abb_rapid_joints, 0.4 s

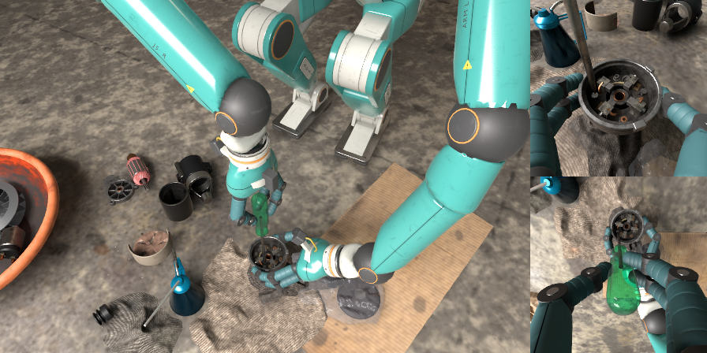R joints 136 20 -115 79 97 -52 -85, 524 92 276, -1 2 -100, -99 13 2, 13, tips 0 -15 145, 12 13 145, -12 18 146. L joints 86 42 -111 51 -142 -42 -74, 499 92 80, 14 -85 -51, -99 -15 -2, 72, tips 0 46 145, 12 -43 146, -12 -43 146. Torso joints 20. Camera 828 325 846, -51 -36 -78, -54 84 -4
T_ROB_R: MoveAbsJ [136.2,19.5,-115.4,79.0,96.5,-51.9,-85.1], vmax, fine, tool0;
T_ROB_R: g_MoveTo 12.8;
T_ROB_R: Set_thumb [0.0,-14.5,144.6];
T_ROB_R: Set_index [11.5,12.5,145.5];
T_ROB_R: Set_middle [-11.5,18.2,146.3];
T_ROB_L: MoveAbsJ [85.9,41.7,-111.2,50.8,-142.1,-42.2,-74.2], vmax, fine, tool0;
T_ROB_L: g_MoveTo 72.4;
T_ROB_L: Set_thumb [0.0,46.4,145.4];
T_ROB_L: Set_index [11.5,-43.4,146.5];
T_ROB_L: Set_middle [-11.5,-42.9,146.4];
Set_torso [20.2];

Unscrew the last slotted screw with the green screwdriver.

T_ROB_R: MoveAbsJ [137.4,20.4,-117.2,81.7,95.5,-48.8,-35.8], vmax, fine, tool0;
T_ROB_R: g_MoveTo 0.0;
T_ROB_R: Set_thumb [0.0,12.7,130.3];
T_ROB_R: Set_index [11.5,-7.3,135.6];
T_ROB_R: Set_middle [-11.5,-9.7,133.2];
T_ROB_L: MoveAbsJ [83.5,44.0,-106.3,56.3,-138.0,-37.0,-79.1], vmax, fine, tool0;
T_ROB_L: g_MoveTo 57.5;
T_ROB_L: Set_thumb [0.0,12.1,137.8];
T_ROB_L: Set_index [11.5,-14.5,141.5];
T_ROB_L: Set_middle [-11.5,-14.9,141.4];
Set_torso [19.0];
